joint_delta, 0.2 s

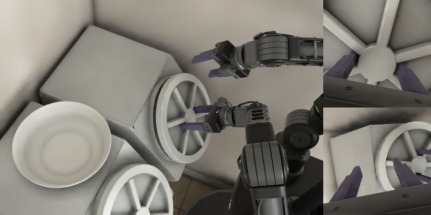R joints 3 -20 35 111 -36 71 121, 427 -177 1239, 58 -21 -79, -81 -11 -57, 64. L joints -43 38 24 121 -91 67 116, 424 -141 988, 79 0 -62, -10 -98 -14, 77. Torso joints 541. Camera 361 523 2043, 13 -53 -84, -92 -38 9

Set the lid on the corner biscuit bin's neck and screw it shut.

L503505495500490496504479
